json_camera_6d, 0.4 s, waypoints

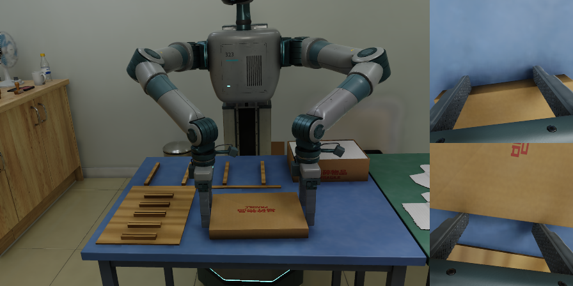R -23 212 1111, 5 94 35, -5 35 -94, 100. L 271 202 1092, 6 94 35, -5 35 -94, 99. Base. Camera 603, -5 -94 -35
{"right": {"position": [-0.023, 0.212, 1.111], "rotation": [0.998, -0.026, -0.063, -0.050, 0.348, -0.936], "gripper": 0.100}, "left": {"position": [0.271, 0.202, 1.092], "rotation": [0.997, -0.042, -0.068, -0.049, 0.350, -0.935], "gripper": 0.099}, "base": [0.000, 0.000, 0.000]}

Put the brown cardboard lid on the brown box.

{"right": {"position": [-0.018, 0.133, 1.088], "rotation": [0.997, -0.034, -0.064, -0.049, 0.347, -0.937], "gripper": 0.100}, "left": {"position": [0.268, 0.124, 1.070], "rotation": [0.997, -0.034, -0.066, -0.050, 0.349, -0.936], "gripper": 0.099}, "base": [0.000, 0.000, 0.000]}
